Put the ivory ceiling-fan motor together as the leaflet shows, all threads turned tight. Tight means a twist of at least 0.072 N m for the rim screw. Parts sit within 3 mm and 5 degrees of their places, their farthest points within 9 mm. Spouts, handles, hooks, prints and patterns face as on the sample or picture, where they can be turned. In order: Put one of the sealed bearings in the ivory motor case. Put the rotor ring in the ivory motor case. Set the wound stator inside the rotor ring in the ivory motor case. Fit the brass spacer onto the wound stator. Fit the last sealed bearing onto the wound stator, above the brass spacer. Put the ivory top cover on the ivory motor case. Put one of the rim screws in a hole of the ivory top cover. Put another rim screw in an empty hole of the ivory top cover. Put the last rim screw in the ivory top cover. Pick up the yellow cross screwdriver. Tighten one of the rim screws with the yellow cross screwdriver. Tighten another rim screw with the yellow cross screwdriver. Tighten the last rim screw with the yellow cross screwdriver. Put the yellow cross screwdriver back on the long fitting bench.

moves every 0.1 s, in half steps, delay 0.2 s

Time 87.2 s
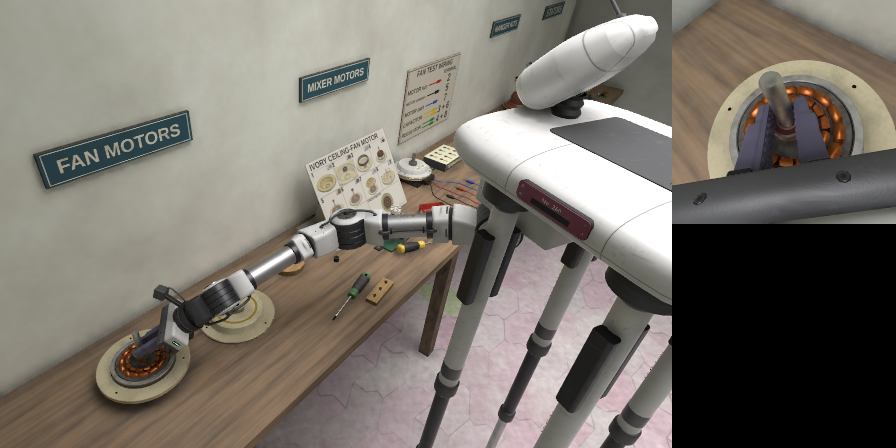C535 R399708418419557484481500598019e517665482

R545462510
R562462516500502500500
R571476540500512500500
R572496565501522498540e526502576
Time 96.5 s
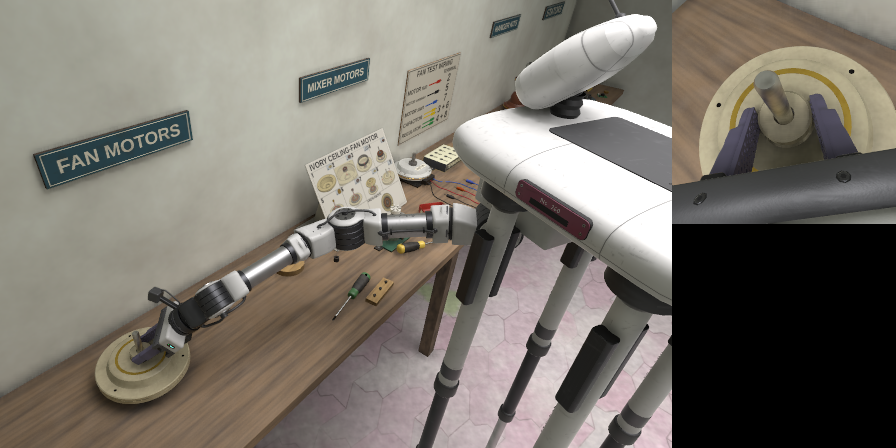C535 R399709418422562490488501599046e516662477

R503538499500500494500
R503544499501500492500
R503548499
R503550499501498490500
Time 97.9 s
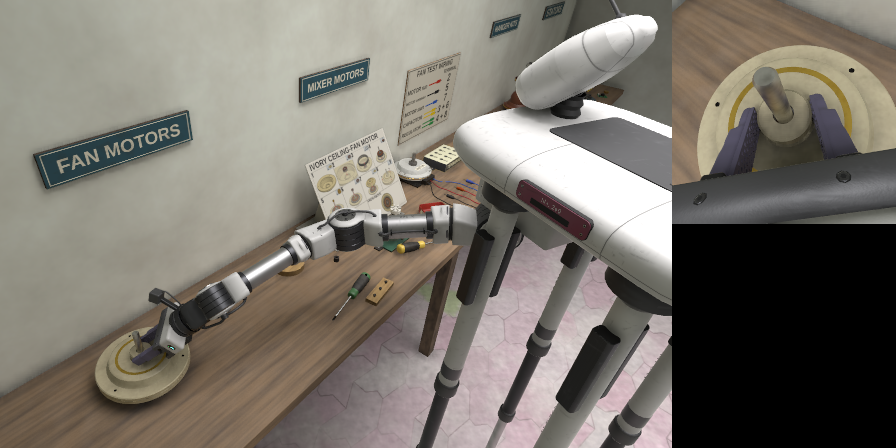C535 R399710418422562490488500599046e516662477

R500502500500500500500
hold
R501500503
R512488502
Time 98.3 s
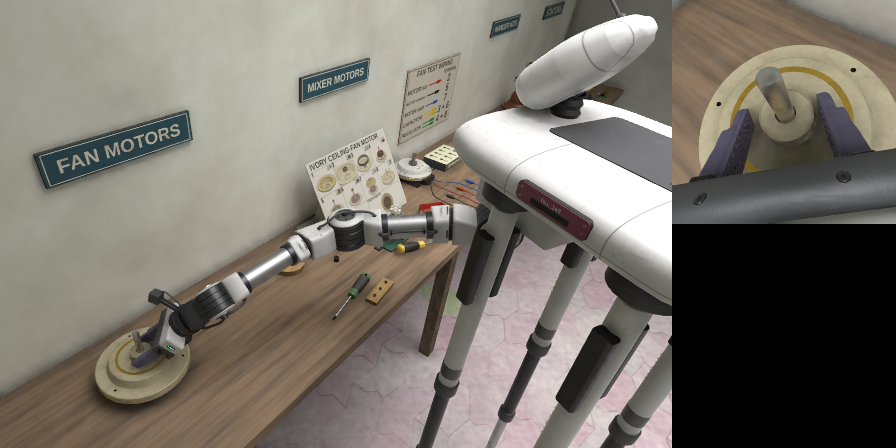C535 R399710417422562490487500599058e516662477

R526472504
R548456507
R566450511
R581450515e518470583
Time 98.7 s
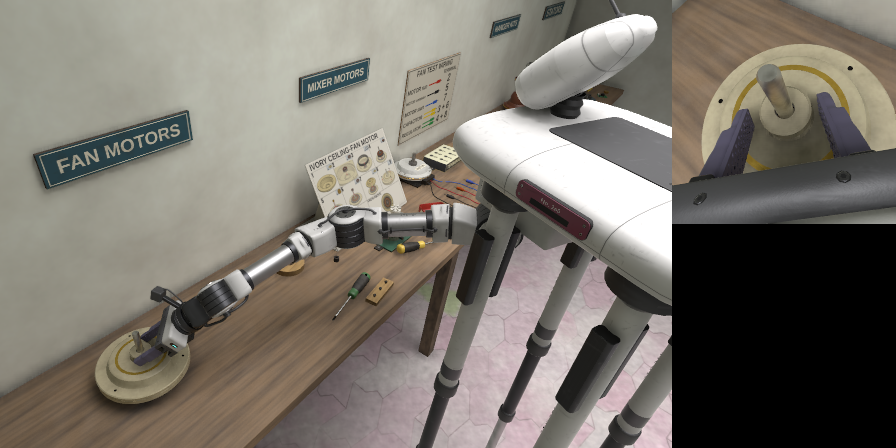C535 R402707418422562490487500599058e517660484

R590452520499500502500
R595454524
R591458523
R572468519499500497500
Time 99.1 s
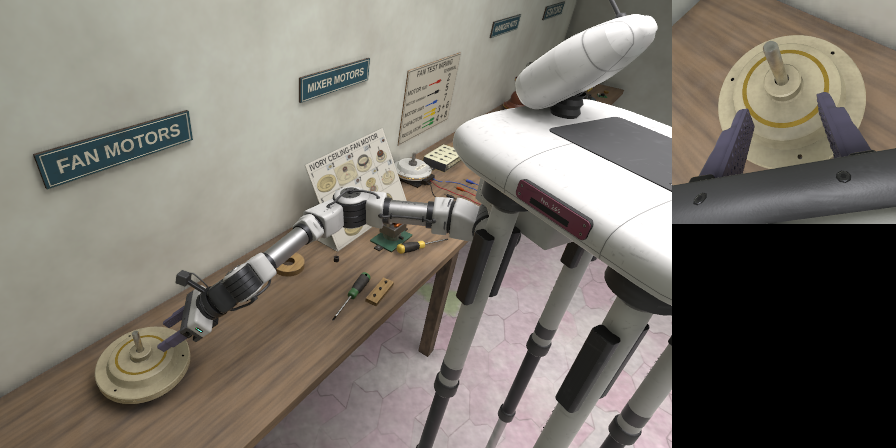C535 R419697421422561490487500599058e521655500

R549478511
R525490506
R510496501501500498500
hold
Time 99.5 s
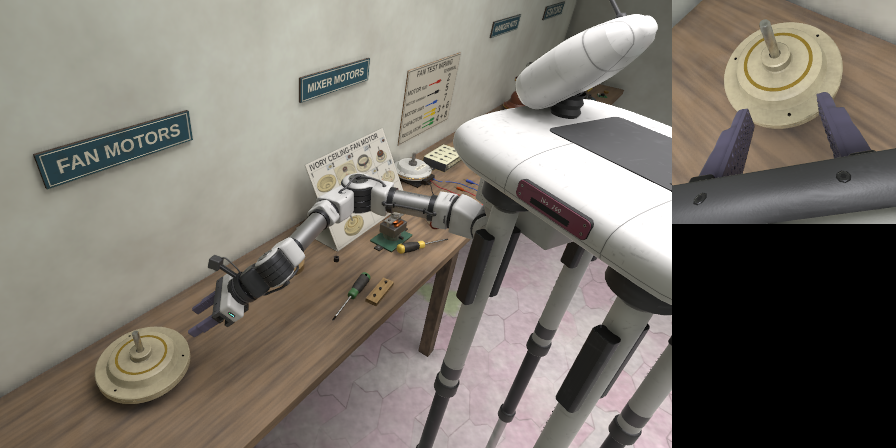C535 R432691424422562489487501599058e524653508

hold
hold
hold
hold
R498502499
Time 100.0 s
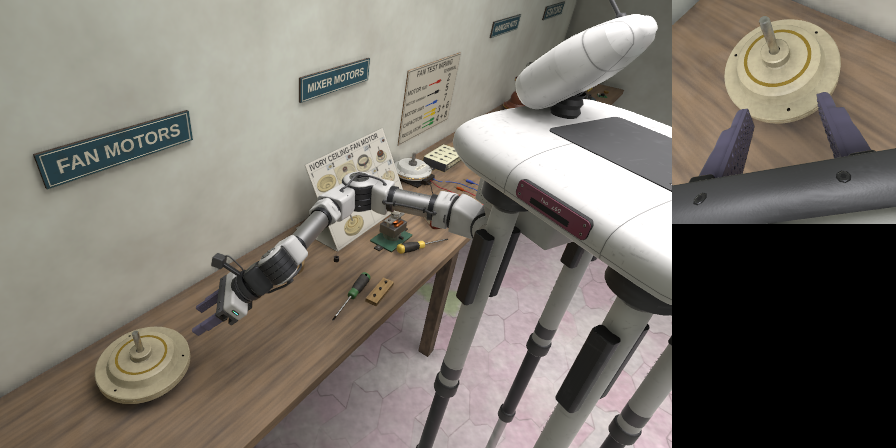C535 R432690424423562489487501599058e524653508

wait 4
B499503500
B496507500
B493513500
B490518500
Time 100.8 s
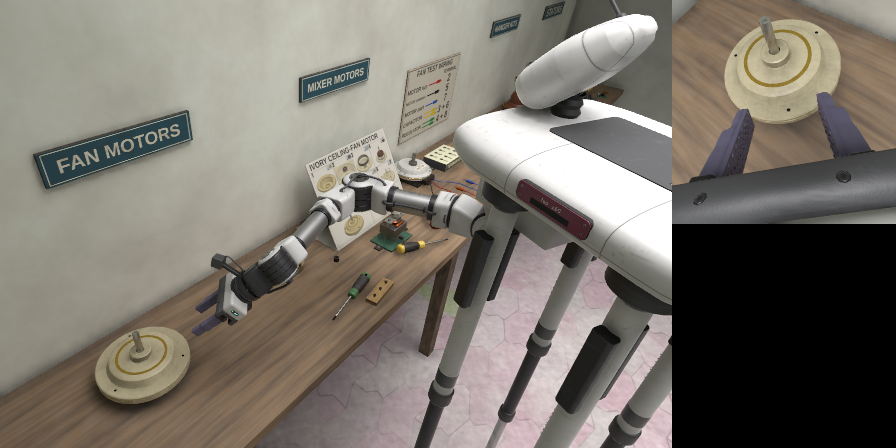C535 R432690424423562489487501599058e524653507

B488523500
B485528500
B482532500
B480536500
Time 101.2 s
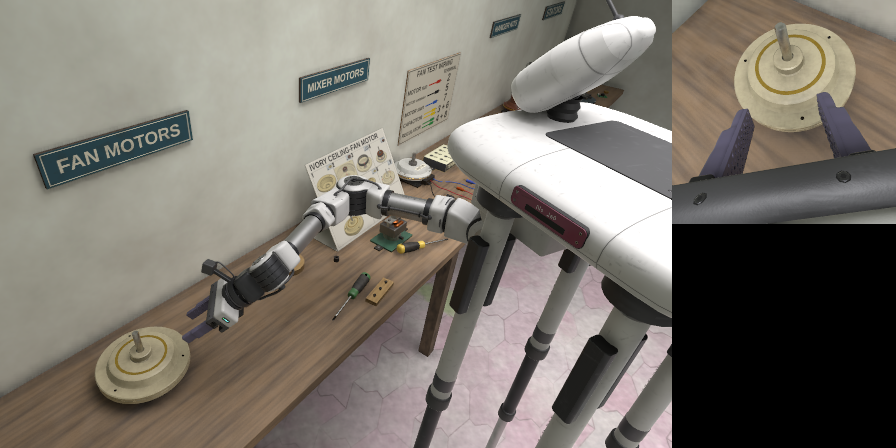C535 R427691417423562489487501599058e518653499

B479539500
B478542500
B476544500
B475545501
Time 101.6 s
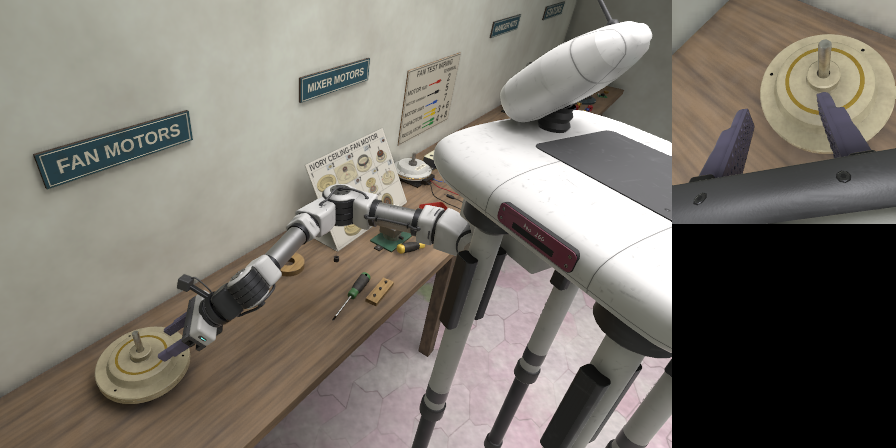C535 R417691403423562489487501599058e507653485

B475546501
B475547500
B475546500
B476545500
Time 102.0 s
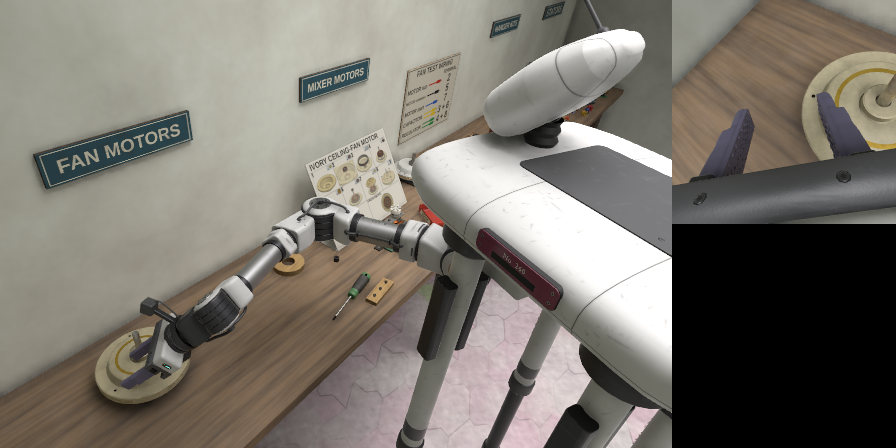C535 R405691386423562489487501599058e495653468

B477543500
B478541500
B480538500
B482534500
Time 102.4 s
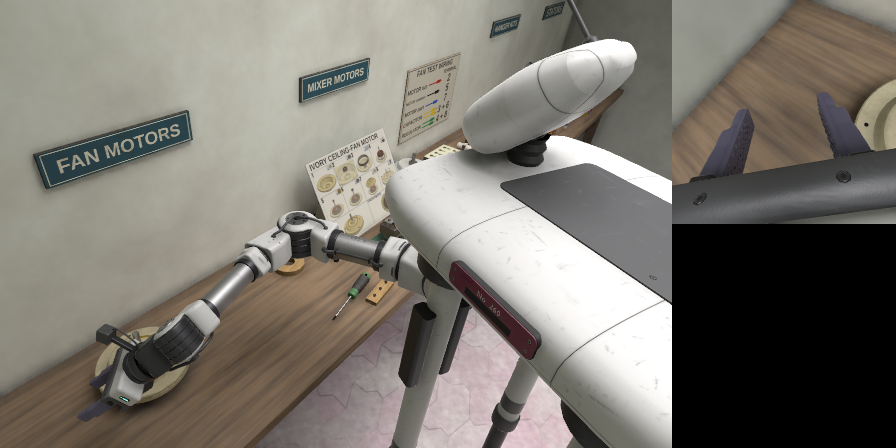C535 R392691370423562489487501599058e483653452

B484530500
B486525500
B488521500
B491516500
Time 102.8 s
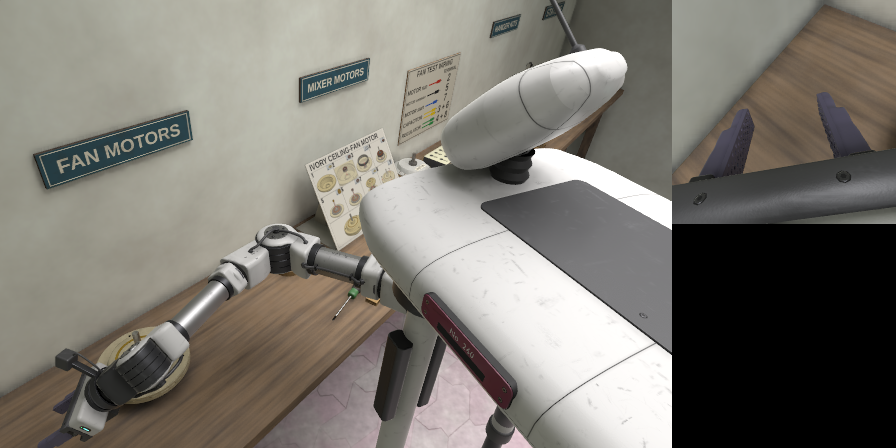C535 R383691358423562489487501599058e474653440

B494511500
hold
hold
hold
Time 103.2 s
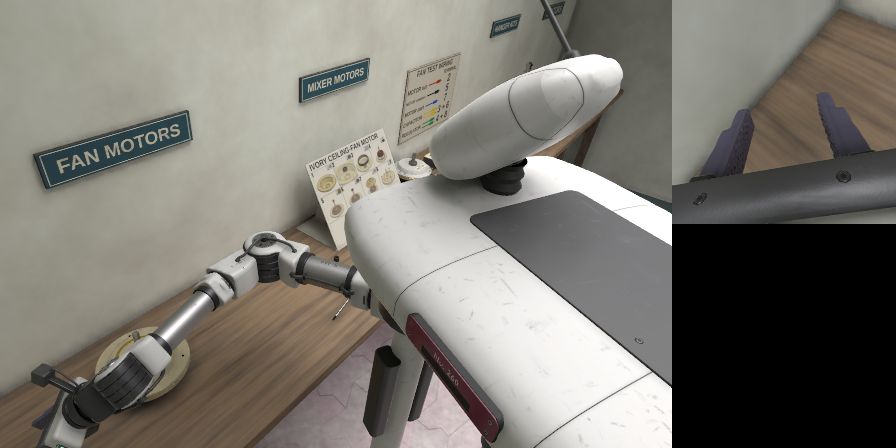C535 R379691352423562489487501599058e471653436

R514500517500504500464
R527504534501508498500
R547506557501512498500
R560508576499516496500
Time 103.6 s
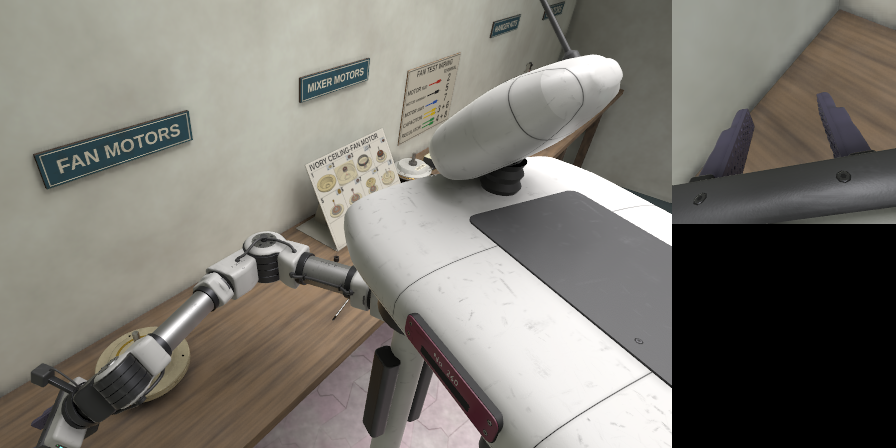C535 R381691354422562491489501599058e473653438

R569508587499520496500
R573508593500522494500e548500566
R575510593502522494500e551492564
R575510593500522494500
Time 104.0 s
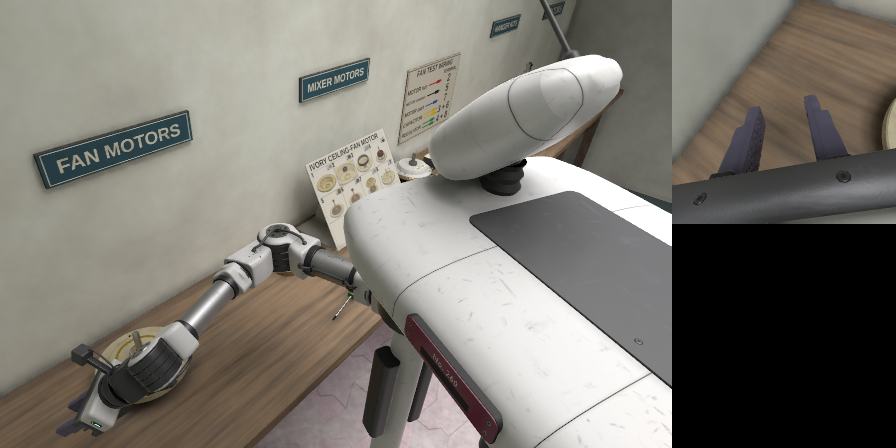C535 R393692369423564499500501600023e481655451

R575510593500522494500
R577510594499522491500
R578512592501522492500
R578512590499522491500
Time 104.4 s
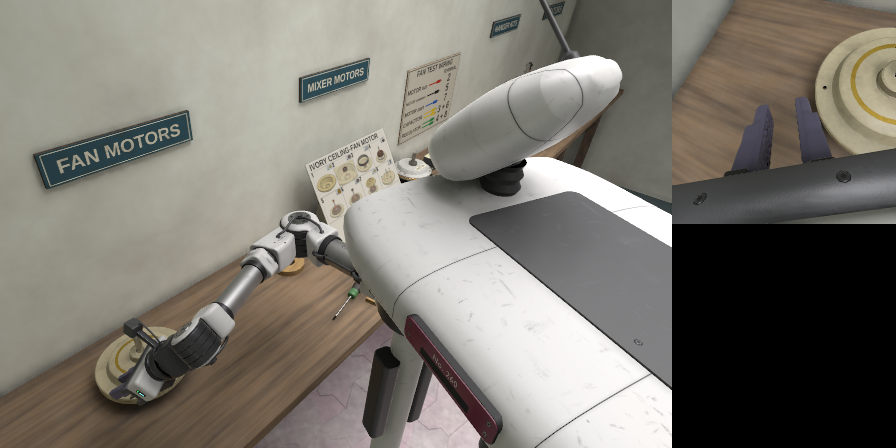C535 R409694387427567510515501599022e493655464

R578512592499520491500e577496550
R578510592497522491500
R577510594497522489500
R578512592496522486500
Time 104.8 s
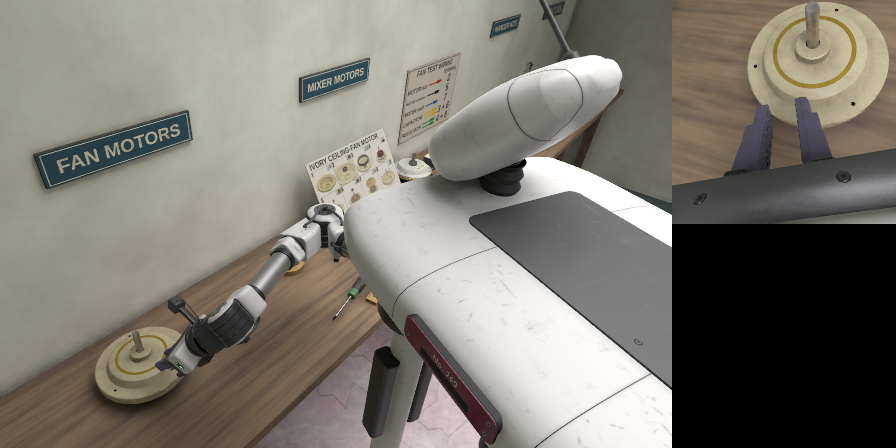C535 R424696406433571520529501596022e509655475

R575512593496522486500
R575512593494522486500
R575512593492522485500
R575514593492520485500
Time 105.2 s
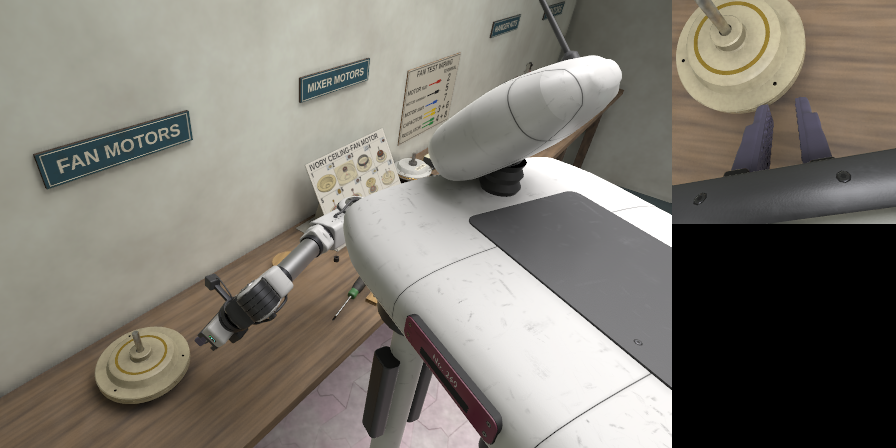C535 R440698424442577527543501590022e529655482

R576514589493520483500e607490513
R577514588491522482500
R580512584490522484500
R583514583490522486500
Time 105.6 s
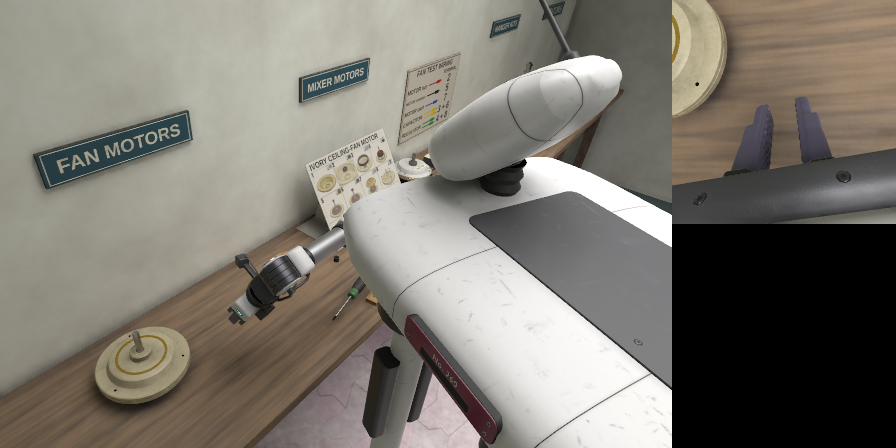C535 R456701442455584530556500583022e552655485

R588514579489520488500
R592514573489520488500
R596512568491520489500
R597512565491522489500
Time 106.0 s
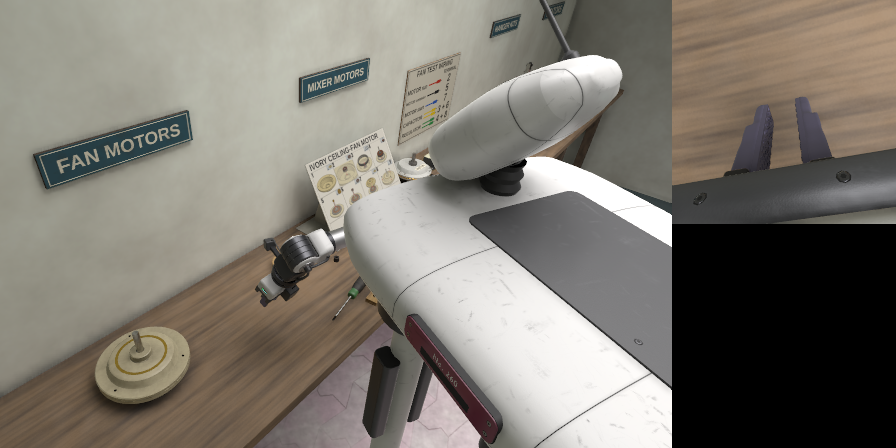C535 R473704459467590528567501574022e575655482

R598514561489520488500
R601514558488520490500
R605512552488520490500
R606512549488520490500
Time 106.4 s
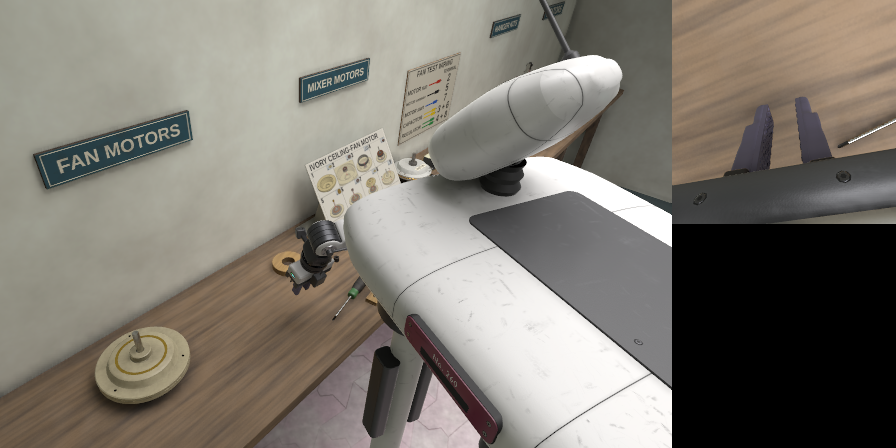C535 R493707471478594525577501564022e597654474

R607514545487518489500
R608514543485518489500
R609514541483518488500
R607516540483518488500
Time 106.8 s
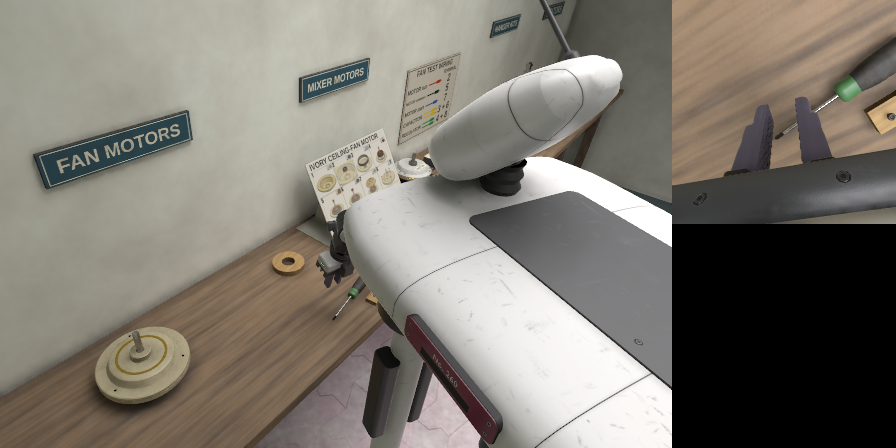C535 R514709481487597519585501553022e614653461

R603516539481518488500e542496455
R593516536480518490500e531502464
R572512529483514493500
R550510520487508494500
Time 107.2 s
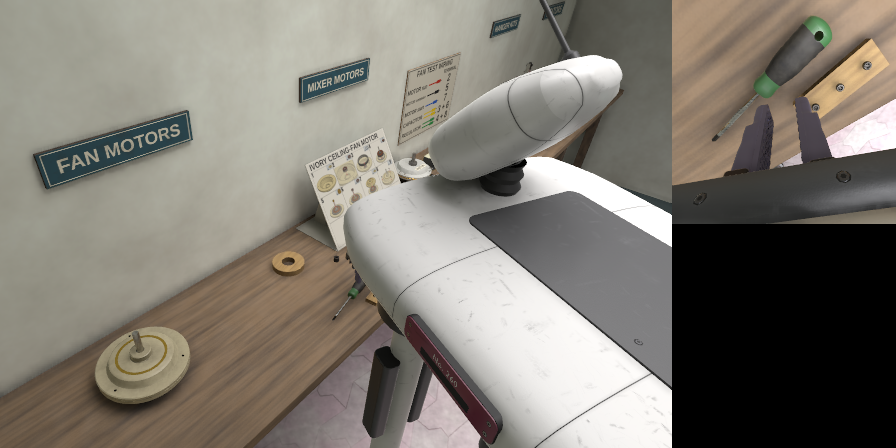C535 R536712489496600507591500542022e623652451

R524504510493504496500
R510502503
R500500500
hold
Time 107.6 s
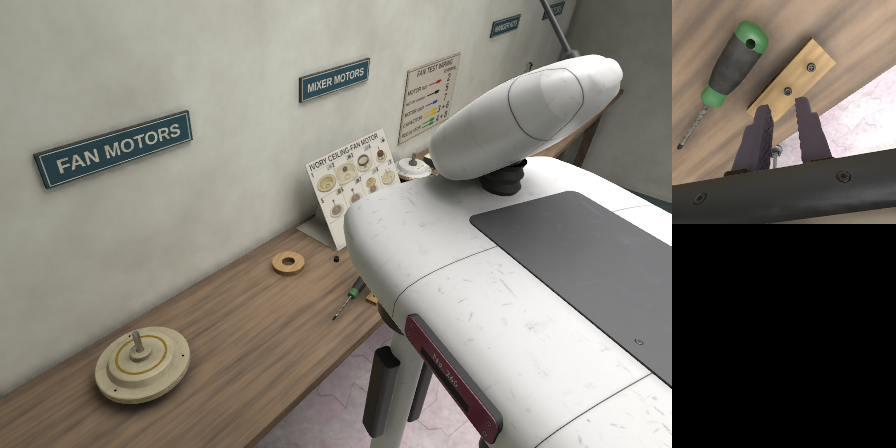C535 R545714492500600500593500537022e624652450

hold
R500500500
R500502500
R502518501
R502534501
R502542501
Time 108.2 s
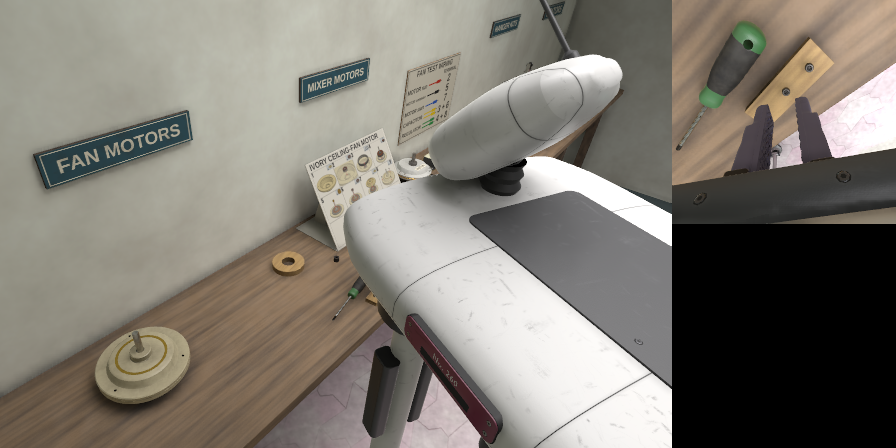C535 R545714492500600500593500537022e624652450

R502540501
R502534501
R500526500
R500514500
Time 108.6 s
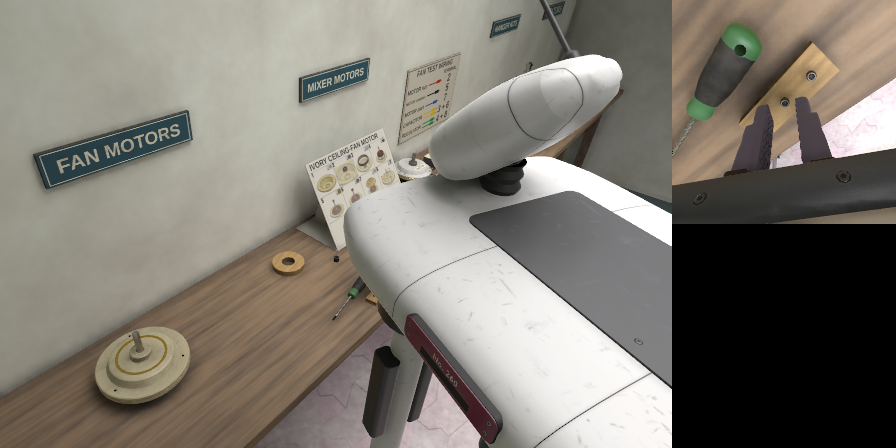C535 R545722492500600500593500537022e624656449

hold
hold
R500500500500500500478
hold
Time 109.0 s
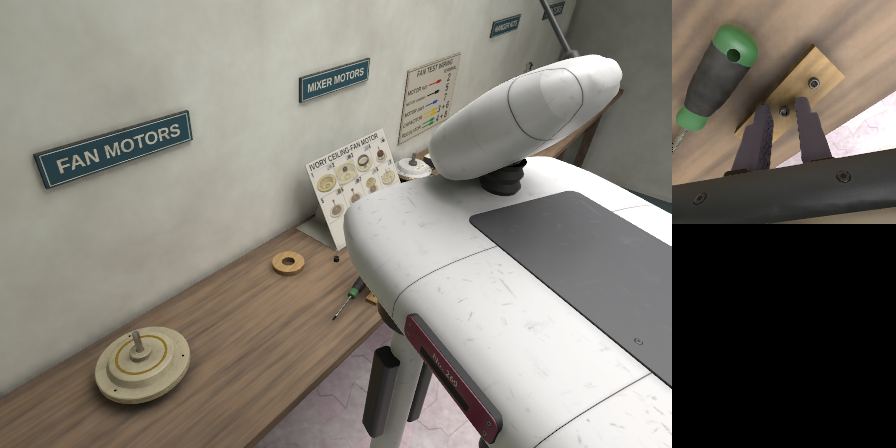C535 R545725492500600500593500537022e624657449

hold
hold
hold
hold
hold
